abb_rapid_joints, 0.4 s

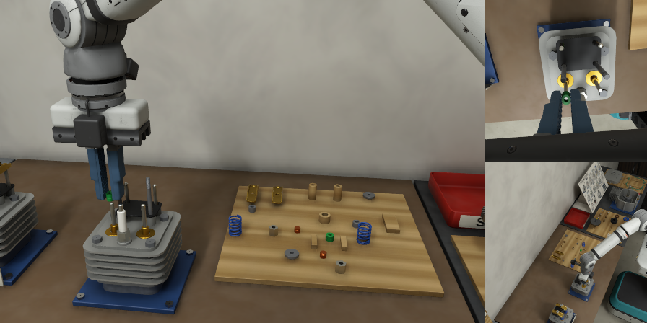R joints -56 42 75 0 63 56, 418 535 157, 0 0 -100, 0 -100 0, 11. Torso joints 534. Base. Camera -137 285 450, 91 12 -40, 13 -99 0
MoveAbsJ [-56.3,42.3,74.8,-0.2,62.9,56.1], vmax, fine, tool0;
g_MoveTo 10.5;
Set_torso [534.4];
Set_base [0.0,0.0,0.0];

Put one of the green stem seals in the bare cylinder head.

MoveAbsJ [-56.3,43.3,75.5,-0.2,61.3,56.1], vmax, fine, tool0;
g_MoveTo 9.8;
Set_base [-0.2,0.0,0.0];
